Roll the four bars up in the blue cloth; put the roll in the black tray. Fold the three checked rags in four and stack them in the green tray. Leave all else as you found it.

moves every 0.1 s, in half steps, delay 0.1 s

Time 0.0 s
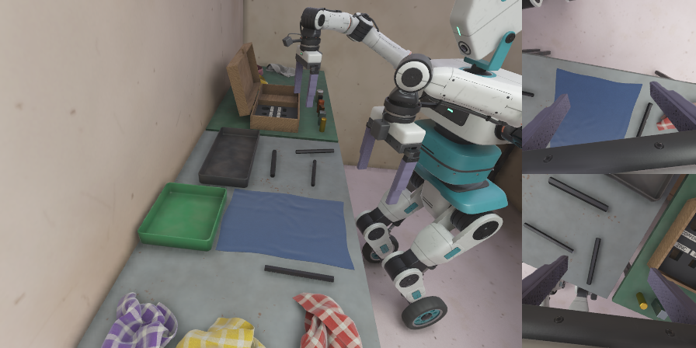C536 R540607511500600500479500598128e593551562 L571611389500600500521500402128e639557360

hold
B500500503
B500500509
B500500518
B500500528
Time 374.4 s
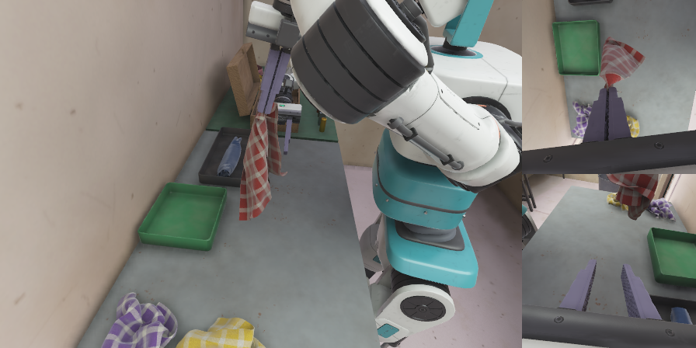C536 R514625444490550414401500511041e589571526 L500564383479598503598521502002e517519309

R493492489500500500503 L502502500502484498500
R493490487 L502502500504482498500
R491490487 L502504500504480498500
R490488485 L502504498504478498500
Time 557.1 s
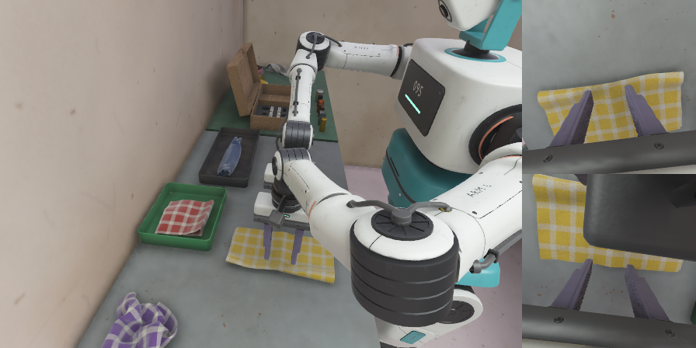C536 R520647388501600500402501518053e533552457 L514647360500600500402500518052e531559290

R498500500
hold
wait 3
R500506500 L500510500
R498512498500500500503 L500522500
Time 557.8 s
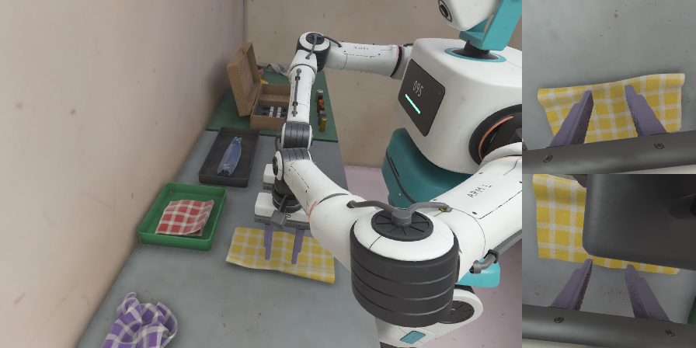C536 R519647388500600500401501516053e533552457 L514647360500600500401500516052e531559290

R498520496 L500534500
R498524496 L500542498
R500526496 L500540498
R500524496 L502532500
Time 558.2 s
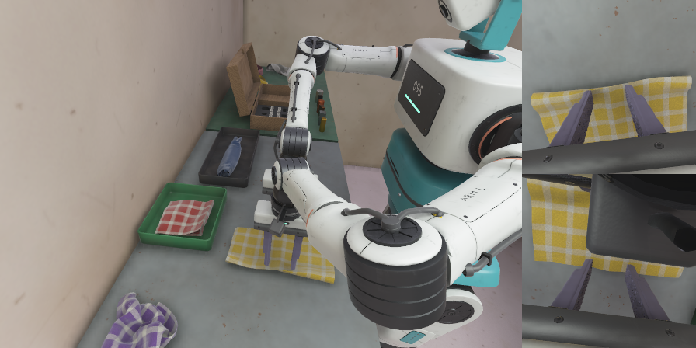C536 R519651388501600500401501516054e533555456 L514654360500600500401500516052e531562291

R500520498 L500520500
R500516500 L500514500
R500512500e499500492 L498508500
R500508500 L500504500e498494502
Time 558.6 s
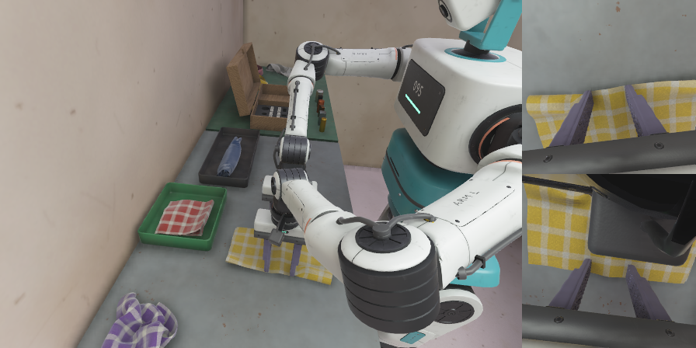C536 R519656387501600500401501516056e533558454 L514659360500600500401500517052e530565292

Le498492502
hold
R500502500
hold
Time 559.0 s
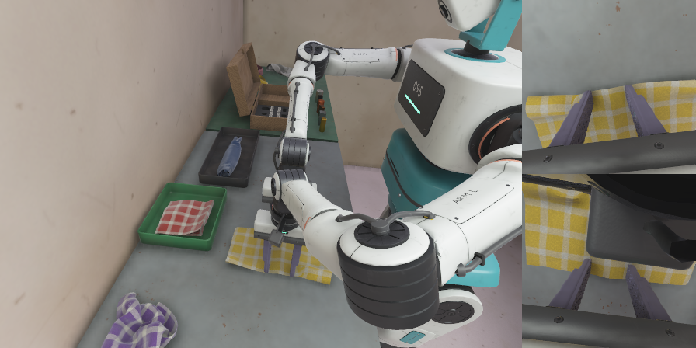C536 R519657387500600500401501516056e533558454 L514659360500600500401500517052e530564292

L500504500500498500490
L500504500500500500490
L500502500500500500490
hold
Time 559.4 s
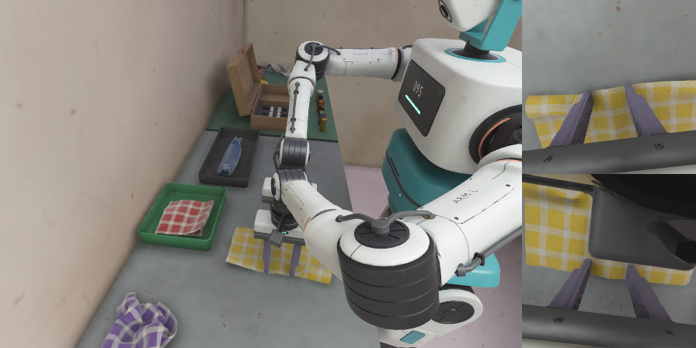C536 R519657387500600500401500516056e533558454 L514659360500600500401500516045e530564292

L500504500500500500504
L500504500500500500496
hold
hold
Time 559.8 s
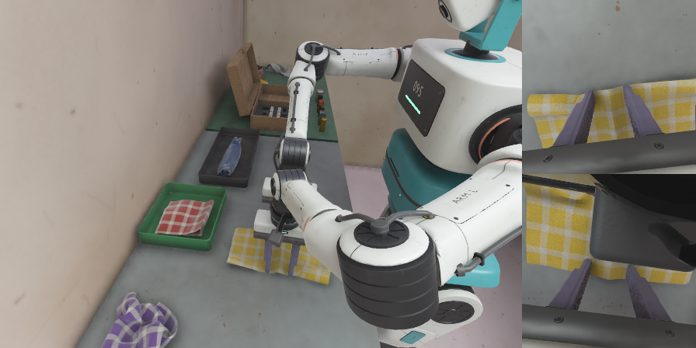C536 R519657387500600500401500516056e533558454 L514659360500600500401500516046e530564292

hold
L500502498500500500492
hold
L500504500
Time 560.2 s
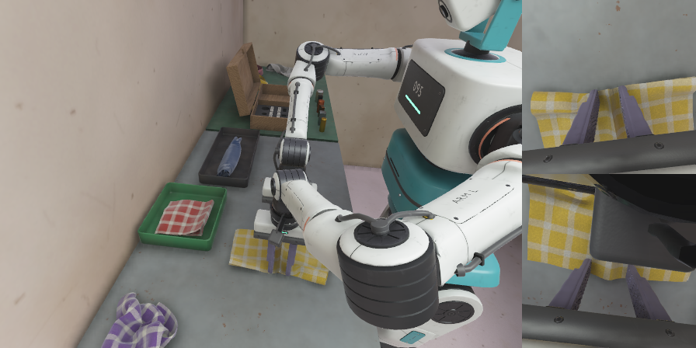C536 R519657387500600500401500516056e533558454 L514659360500600500401500516031e530564292

L500504500500500500494
hold
L500502500500500500492
hold
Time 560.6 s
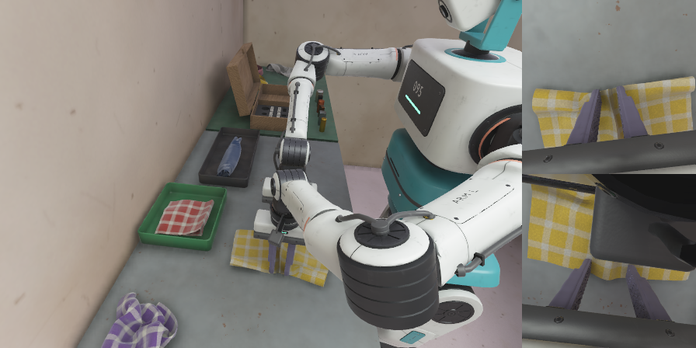C536 R519657387500600500401500516056e533558454 L514659360500600500401500516026e530564292

L500504500500500500494
hold
L500502500500500500493
L500502500500500500493
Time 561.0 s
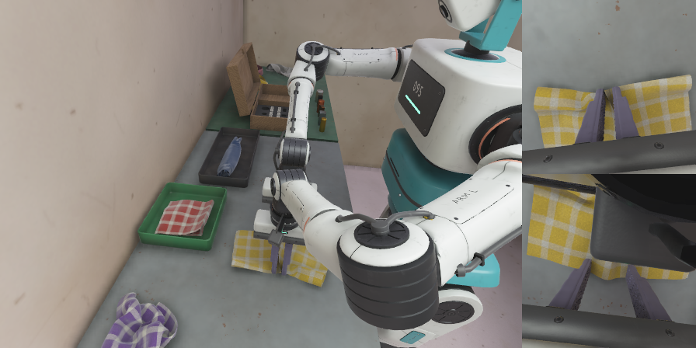C536 R519657387500600500401500516056e533558454 L514659360500600500401500516013e530564292

L502502500
hold
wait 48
L502500500
L502490500
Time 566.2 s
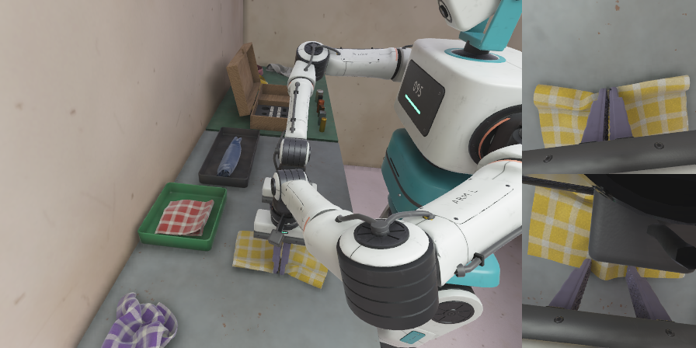C536 R519657387500600500401500516056e533558454 L514659360500600500401500516004e530564292

L500480500
L500474500
L500474498
hold
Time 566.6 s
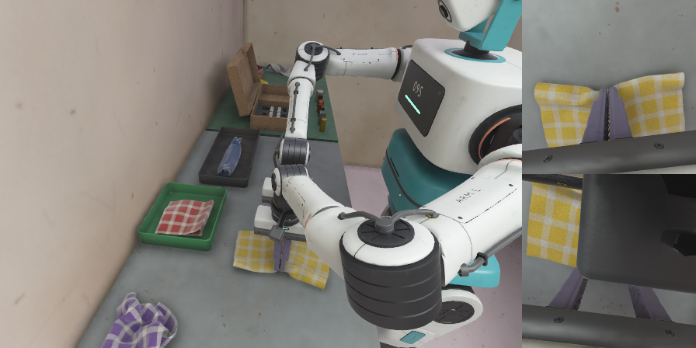C536 R519657387501600500401501516056e533558454 L515656361500600500401500516003e530563291

L500494500500500500495
hold
hold
hold
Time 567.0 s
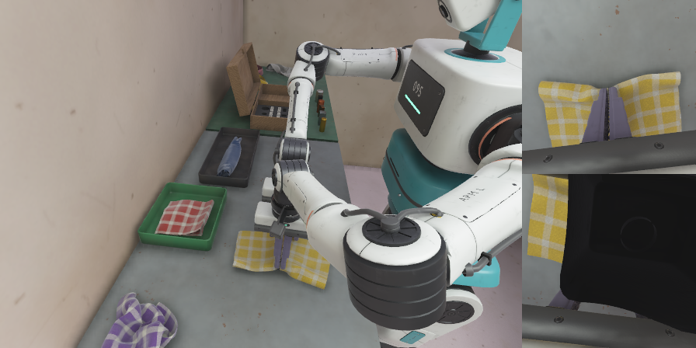C536 R519657387501600500401501516056e533558454 L515654360500600500401500516003e531562291

hold
R500504500
R500510500 L500502500
R502512500
R502512500500500500493 L500502500
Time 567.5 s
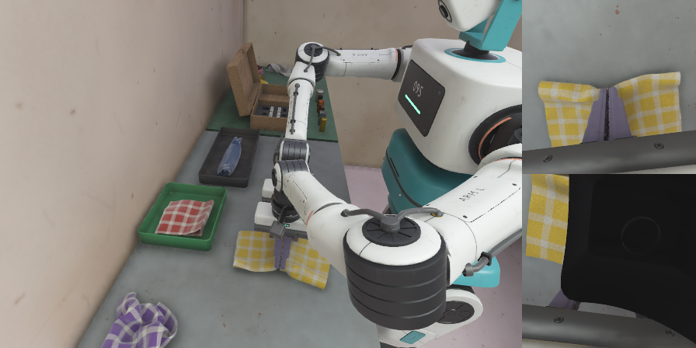C536 R519658387500600500401500516056e533558454 L515654360500600500401500516003e531562291

L500502500
R500504500500500500490
R500502500500500500490 L500502500
R500502500500500500490 L500504500
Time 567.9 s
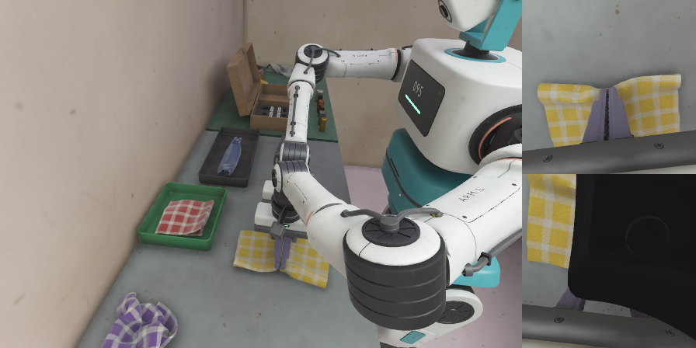C536 R519659387500600500401500516040e533559453 L515654360500600500401500516003e531562291

R500502498500500500493
hold
L498500500
R500502500500500500492
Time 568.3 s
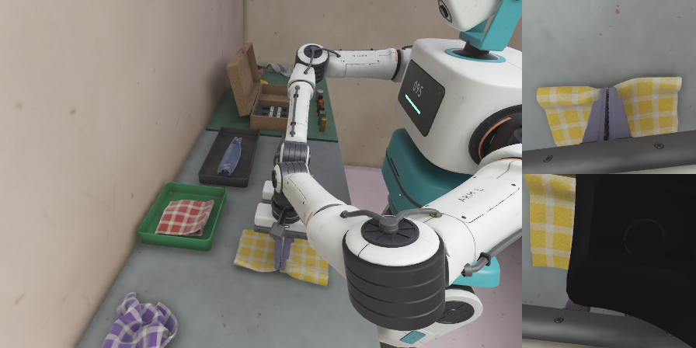C536 R519659387500600500401500516033e533559453 L515655360500600500401500516003e530562291

hold
hold
hold
R500502500500500500496
hold
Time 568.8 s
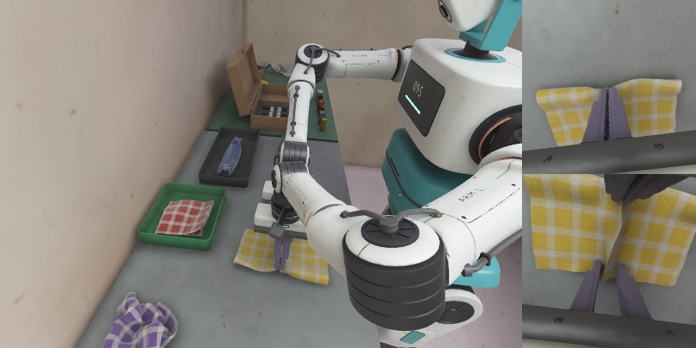C536 R519659387500600500401500516022e533559453 L514655360500600500401500516003e531562291

R500502500500500500493
hold
R500502500500500500495
hold
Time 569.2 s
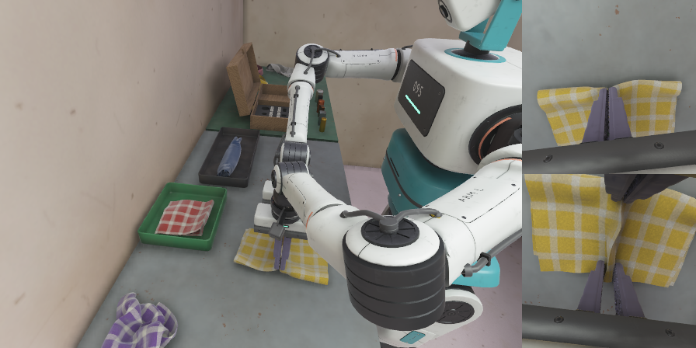C536 R519659387500600500401500516014e533559453 L514655360500600500401500516003e531562291

R500502500500500500493
R500500500500500500493
R500500500500500500494
R500500500500500500494
R500500500500500500495
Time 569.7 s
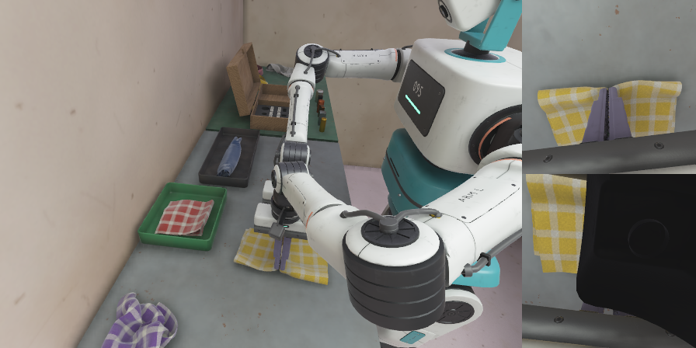C536 R519659387500600500401500516010e533559453 L514655360500600500401500516003e531562291

hold
R500502500
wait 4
R500490500
R500478500
R500470500 L500490500
R500464500 L500478500
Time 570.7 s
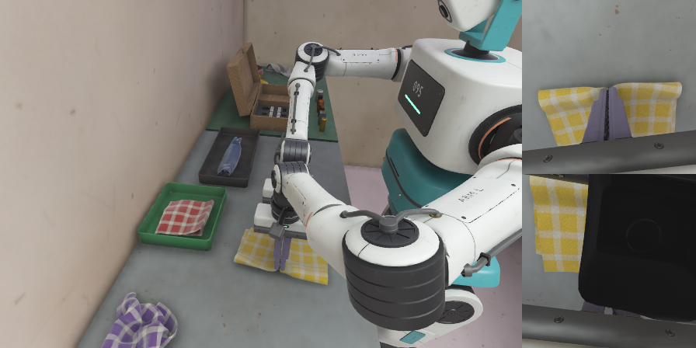C536 R519657387500600500401500516009e533558454 L514655360500600500401500516003e531562291

R500458500 L500466498
R500460500 L502460498
R500468498 L500464500
R500478500 L500472500
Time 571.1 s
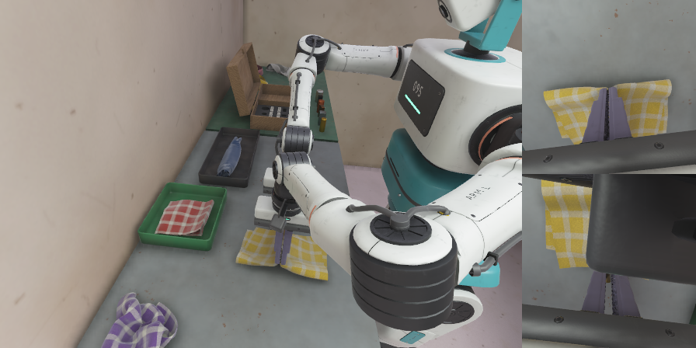C536 R519648387500600500401500516009e533553456 L514648360500600500401500516003e531559290

R498488500 L500484500
hold
R500500500
hold
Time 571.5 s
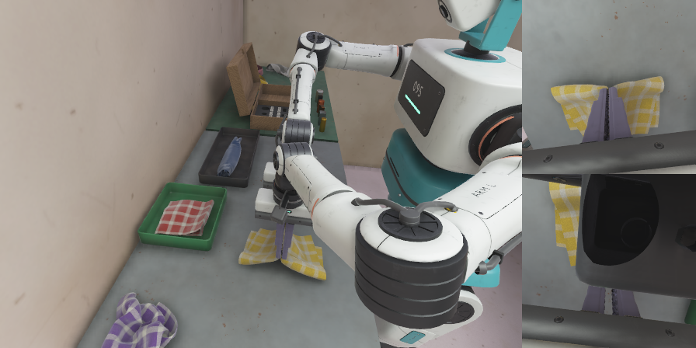C536 R519645387500600500401500516009e533552456 L515644360500600500401500516003e531558289

hold
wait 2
R500486500 L500488500
R500468500e502476500 L500474500
R500448500e504464502 L498454500
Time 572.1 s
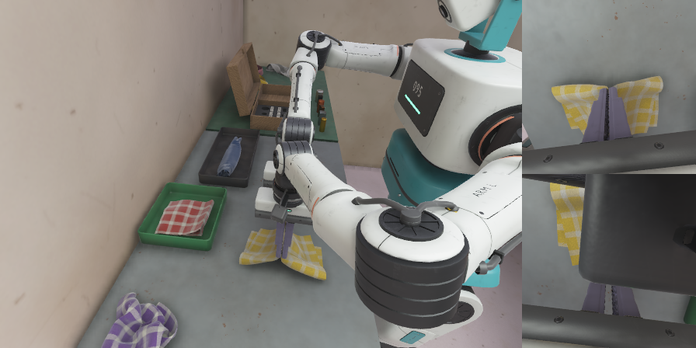C536 R519643387500600500401500516009e533551456 L515643360500600500401500516003e532557289

R500432500 L500440500
R500424500 L500432500
R502426502 L500428500e504464500
R502440500 L500434500e504462502
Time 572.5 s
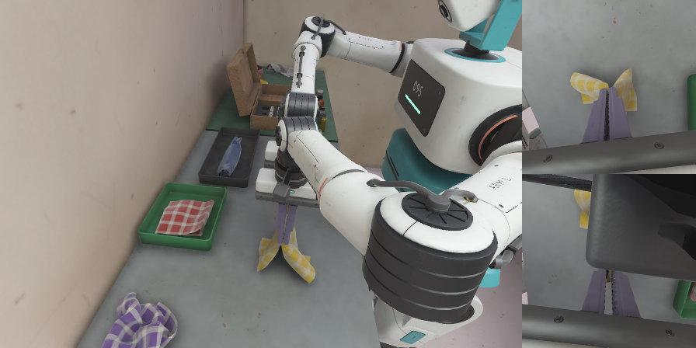C536 R519629387500600500401500516009e534543458 L514629360500600500401500516003e533552288

R500458500 L500442500
R496476500494500499500 L498454500
R492490499486500500500 L494462501
R490498497475500503500 L490466503
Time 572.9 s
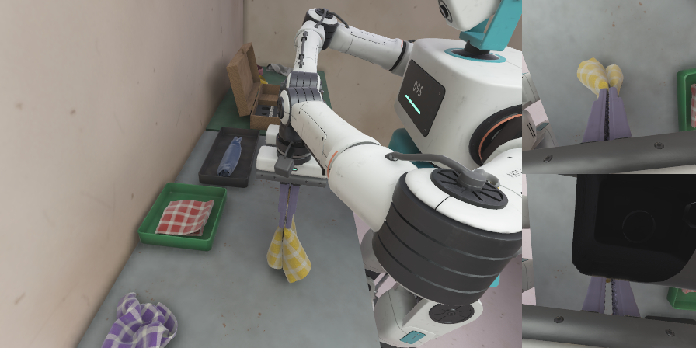C536 R519620387500600497401501516009e535539460 L514618360500600500401500516003e534546287

R487498494469500505500 L488466503
R484498496465500504500e512524570 L488470501
R484498496465500504500e516526570 L488476501
R488498497473500503500 L490482501
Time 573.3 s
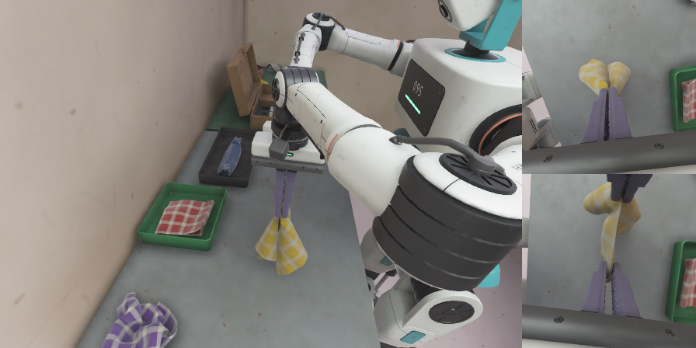C536 R516620386497596474401501516009e537543473 L512611360500600500401500516003e534543288

R492500497482500502500 L492488501
hold
R500500502498500500500
hold
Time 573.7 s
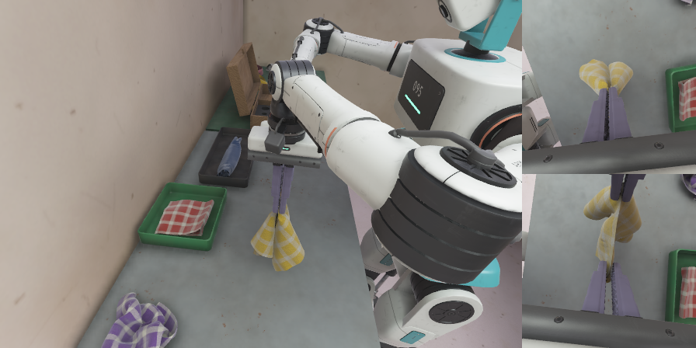C536 R514620385496593463401502516009e539547481 L510609361500600500401500516003e533542289

R500500500
hold
hold
hold
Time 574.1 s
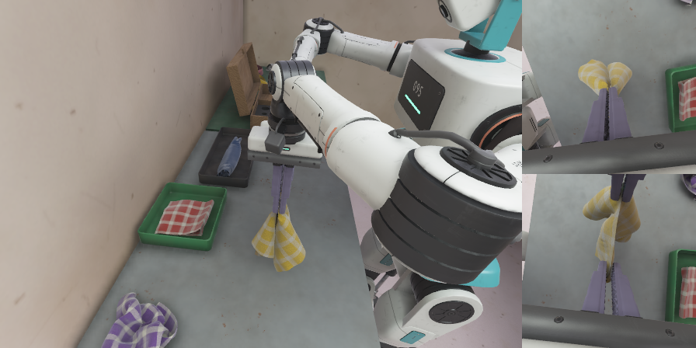C536 R514620385496593463401502516009e539547481 L510609361500600500401500516003e533542289

hold
hold
hold
hold
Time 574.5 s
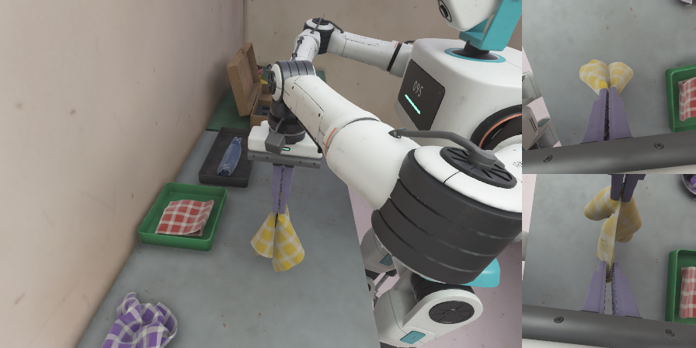C536 R514620385496593463401502516009e539547481 L510609361500600500401500516003e533542289

hold
hold
hold
R500500498494500501500 L500496500
R499500492488500501500 L500492500
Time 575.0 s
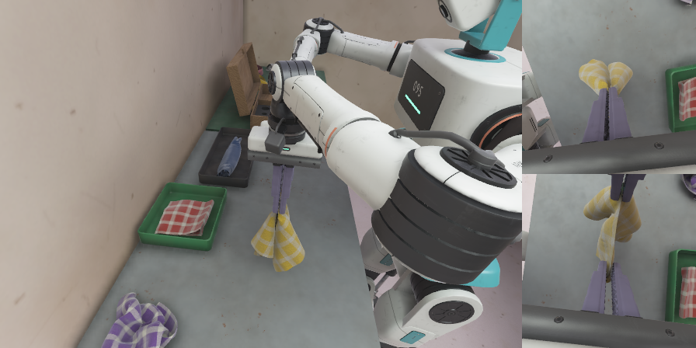C536 R514620385496593463401502516009e539547481 L510609361500600500401500516003e533542289

R497498488480500502500 L500486500
R498498484473500503500 L500482500
R498496482469500505500 L500480500
R498498478468500502500 L500482500
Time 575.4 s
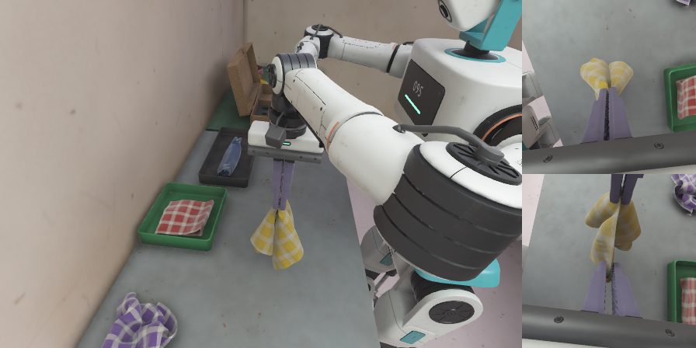C536 R514619382494585448401503515009e541552487 L510605361500600500401500516003e534541289

R497500475468500502500 L500482500
R497502473468500502500e516544522 L500482500
R497502473469500505500 L500480500
R499504476469500505500 L500482500
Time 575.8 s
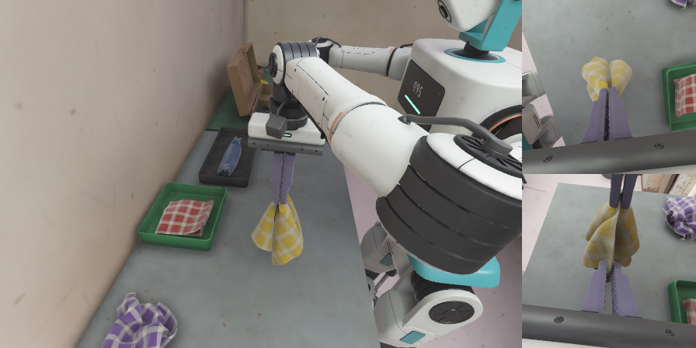C536 R513620377493570429401504514009e545562493 L510602361500600500401500516003e534539289

R498502480475500503500 L500486500
R497502488482502502500 L500490500
R499502492
R500502498498500500500
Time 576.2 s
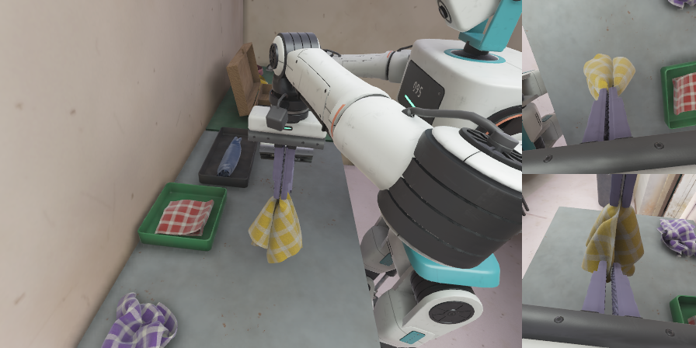C536 R513620373491557419401504514009e548571496 L510599361500600500401500516003e534538290

hold
hold
hold
hold
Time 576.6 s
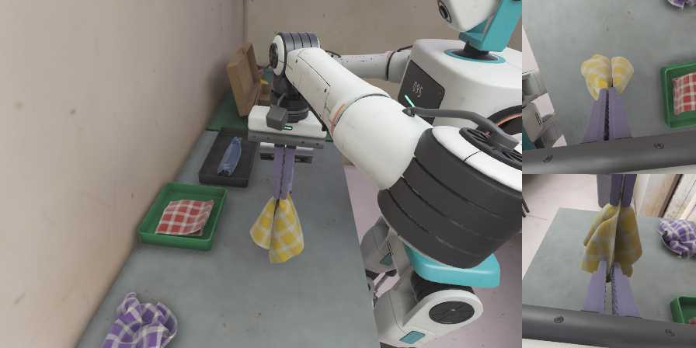C536 R513620373491557419401504514009e548572496 L510599361500600500401500516003e534538290

hold
hold
L500498500
hold
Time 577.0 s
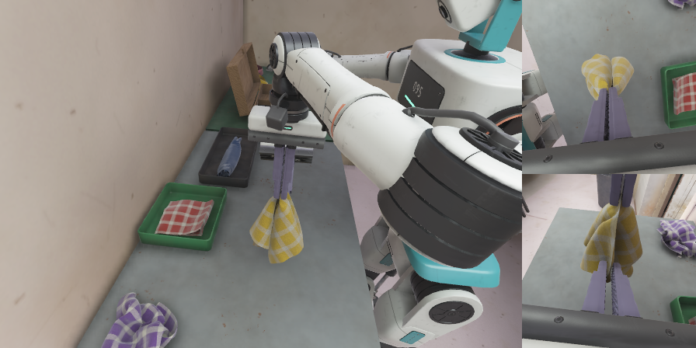C536 R513620373491557419401504514009e548572496 L510599361500600500401500516003e534538290

hold
R502494502504500498500 L500494500
R501486508510500499500 L500486500
R502474514520500498500 L500478500
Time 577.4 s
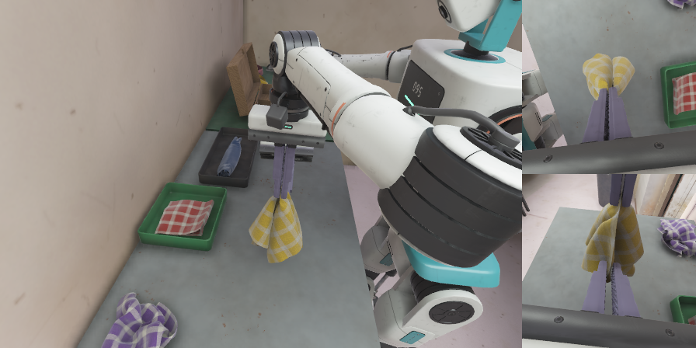C536 R513619373491559420401505514009e548571496 L510598361500600500401500516003e534538290

R502462520527500497500 L500470500
R501454524531500495500 L500466500
R503450525533500496500 L500464500
R504450521535500496500e484416466 L500460500
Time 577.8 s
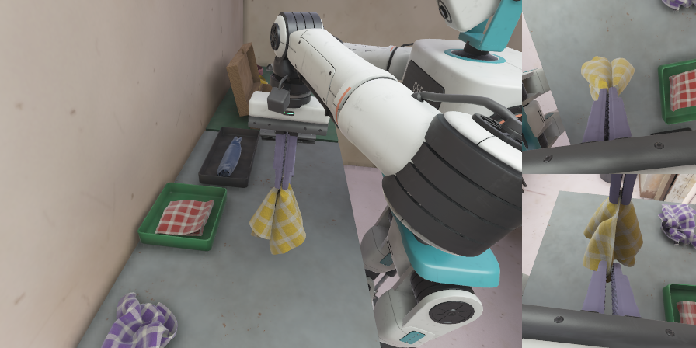C536 R513610378493574433401504515009e545559494 L510592361500600500401500516003e535535290

R502450518532500498500 L500456500
R502448516530500497500 L500454500
R500446516531500495500 L500452500e511464507
R500444514531500495500 L500458498e515458506
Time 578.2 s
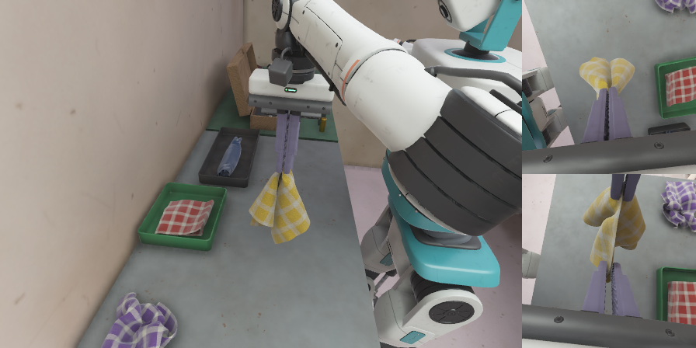C536 R514599382494588453401502516009e542542486 L510582361500600500401500516003e535532291

R503440512533498496500 L500468498500500500512e515462506
R503438512532498498500 L500480500e510478503
R501440510530500497500 L500490500500500500527
R499446510527502497500 L500494500
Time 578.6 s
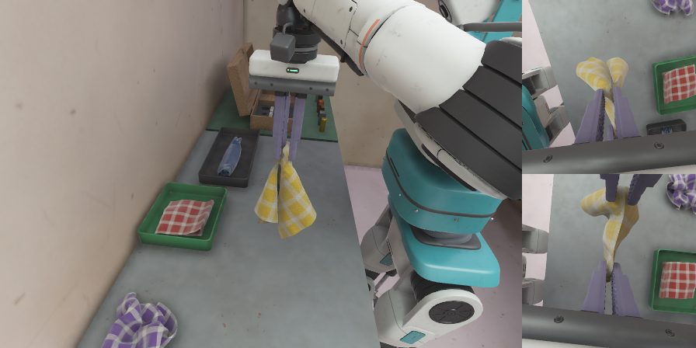C536 R514586385497597475401501516006e541529474 L510576361500600500401500516024e538524292

R501454508522500498500 L498492498500500500508
R501466506516500498500 L497484488506500499500
R502478504512500499500 L497474473514500500508
R500490500 L496472461522500498500
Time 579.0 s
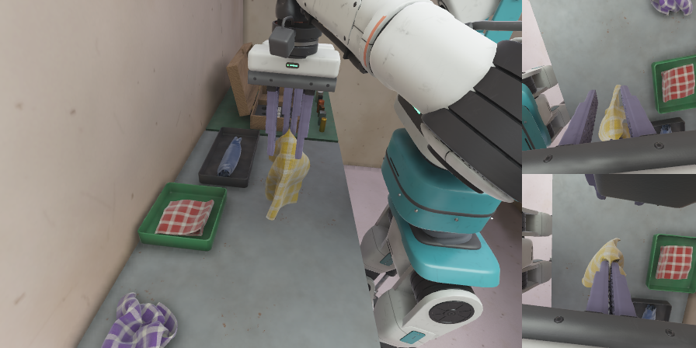C536 R514577386499599490401501516003e542521463 L510573359501600503401500516045e539524291

L497476457527500497500
L496492461527500497500
R500500502 L496510467527500497500
R500496502 L495528469525500497500
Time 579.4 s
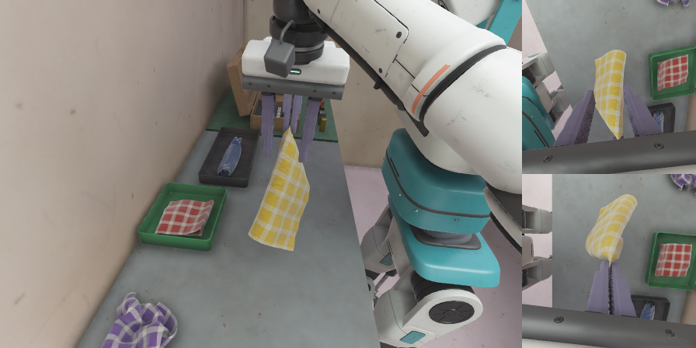C536 R515576386499600491401500516003e543520461 L509569350502597523401498516046e546530279

R500488500 L497540470525500497500
R500482498 L497548472525500497500
R500482498 L497554473527500497500
R500482502e507486495 L497560475527500497500
